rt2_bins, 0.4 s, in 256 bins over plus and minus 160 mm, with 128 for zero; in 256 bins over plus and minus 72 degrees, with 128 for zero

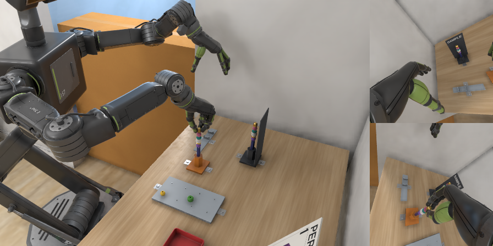R 583 -111 942, 1 1 -100, 78 62 1, 5, tips 15 36 124, 23 56 125, 5 56 125, -10 43 56, -22 42 51. L 597 107 1046, 0 0 -100, -100 0 0, 96, tips 15 12 123, 21 -106 124, 4 -106 125, -13 -107 122, -28 -104 102. Base. Camera 660 -936 1515, -12 82 -56, 99 14 -1

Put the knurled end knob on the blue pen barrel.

0 128 127 127 128 129 96 255 127 128 128 128 128 128 128 128 128 128 128 128 128 128 128 128 128 128 128 128 128 0 128 128 128 128 128 128 128 128 128 128 128 128 128 128 128 128 128 128
